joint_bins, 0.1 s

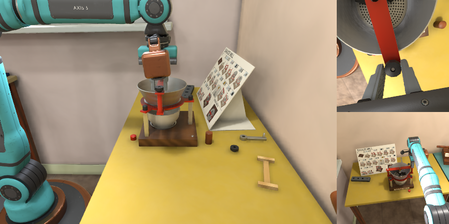R joints 60 -2 93 0 89 89, 353 -495 224, 0 0 -100, 52 -86 0, 28. Base. Camera -187 -900 455, 74 51 -43, 56 -83 -2

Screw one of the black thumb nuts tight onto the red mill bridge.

128 128 128 128 128 169 58 128 128 128
